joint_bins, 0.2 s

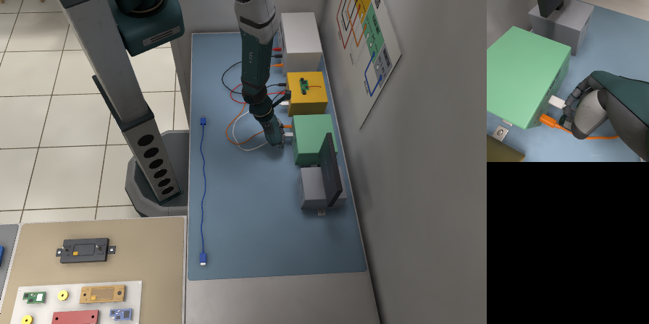R joints 63 69 111 -26 71, 307 -399 34, 58 12 -81, -44 -79 -43, 0, tips 16 39 105, 19 53 108, 6 45 63. Torso joints 847. Base. Camera -170 -873 1076, 26 39 -88, 85 -53 1

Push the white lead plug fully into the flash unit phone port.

130 127 134 123 127 1 128 125 130 127 131 131 128 128 128 128 128 128 128
